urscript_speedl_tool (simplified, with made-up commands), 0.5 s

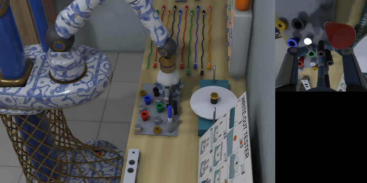R 35 1243 1289, 0 100 0, 78 0 -63, 35, tips 0 -26 147, 22 13 147, -22 12 146. Base. Camera 1302, -5 68 73, 100 7 0

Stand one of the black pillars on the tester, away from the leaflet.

speedl(in_tool([0.000, 0.000, 0.000, 0.00, 0.00, 0.00]), a=5)
rq_move(223)
set_thumb([0.000, 0.017, 0.000])
set_index([-0.012, -0.007, 0.000])
set_middle([0.013, -0.007, 0.000])
set_base([0.000, 0.000, 0.000])
